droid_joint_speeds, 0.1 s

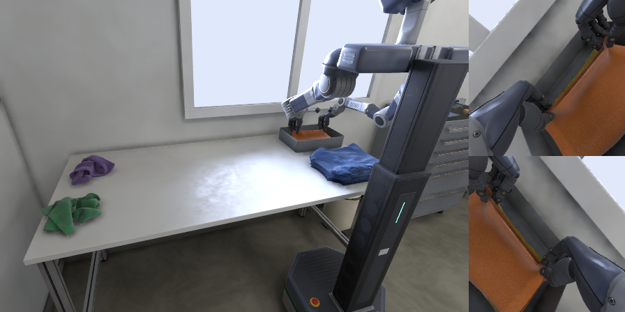R joints 19 46 -32 45 35 -54 -22, 664 -210 876, -5 -2 -100, 93 36 -5, 2, tips 15 37 124, 22 54 126, 8 54 126, -12 47 122, -27 49 109. L joints 0 59 -71 39 40 -45 29, 656 -7 878, -4 1 -100, -96 28 5, 1, tips 16 -35 124, 21 -52 126, 4 -51 127, -13 -48 122, -27 -49 109. Torso joints 691. Base. Camera -734 849 1491, 85 -27 -46, -28 -96 4

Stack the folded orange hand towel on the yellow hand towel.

[-0.16, 0.21, 0.08, -0.54, 0.19, 0.14, -0.20, 1.00, 0.000, 0.000, 0.000, 0.000, 0.000, 0.000, 0.000, 0.000, 0.000, 0.000, 0.000, 0.000, 0.000, 0.000, 0.000, -0.25, 0.04, 0.11, -0.54, 0.19, 0.27, -0.27, 1.00, 0.000, 0.000, 0.000, 0.000, 0.000, 0.000, 0.000, 0.000, 0.000, 0.000, 0.000, 0.000, 0.000, 0.000, 0.000, 0.000, 0.000, 0.000, 0.00]
